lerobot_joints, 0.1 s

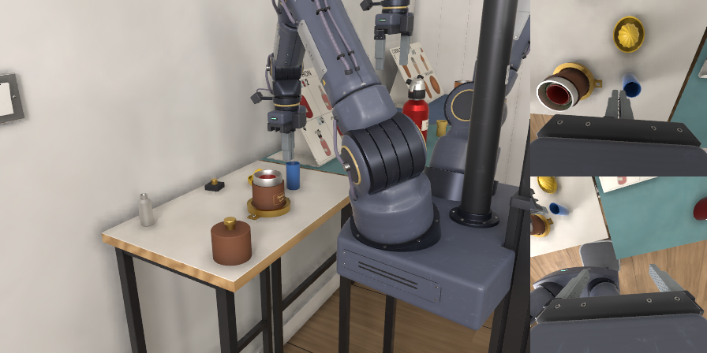R joints -1 -12 11 106 -17 90 13, 299 -250 1134, 0 0 -100, 0 -100 0, 110. L joints -33 43 -4 93 -17 56 50, 444 -3 920, -1 1 -100, 14 -99 -1, 2. Torso joints 496. Base. Camera -310 866 1277, 65 -68 -34, -73 -68 -4
{"right_j1.pos": -1.3, "right_j2.pos": -11.5, "right_j3.pos": 10.9, "right_j4.pos": 105.5, "right_j5.pos": -17.5, "right_j6.pos": 90.1, "right_j7.pos": 12.6, "right_grip.pos": 100, "left_j1.pos": -33.4, "left_j2.pos": 43.2, "left_j3.pos": -4.3, "left_j4.pos": 93.3, "left_j5.pos": -17.4, "left_j6.pos": 55.8, "left_j7.pos": 49.5, "left_grip.pos": 2, "t1.pos": 496.0, "forward.pos": 0.0, "left.pos": 0.0, "turn_left.pos": 0.0}

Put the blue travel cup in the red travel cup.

{"right_j1.pos": -1.3, "right_j2.pos": -11.6, "right_j3.pos": 10.9, "right_j4.pos": 105.5, "right_j5.pos": -17.4, "right_j6.pos": 90.1, "right_j7.pos": 12.6, "right_grip.pos": 100, "left_j1.pos": -34.5, "left_j2.pos": 46.8, "left_j3.pos": -4.0, "left_j4.pos": 89.9, "left_j5.pos": -17.0, "left_j6.pos": 55.5, "left_j7.pos": 50.8, "left_grip.pos": 5, "t1.pos": 496.0, "forward.pos": 0.0, "left.pos": 0.0, "turn_left.pos": 0.0}
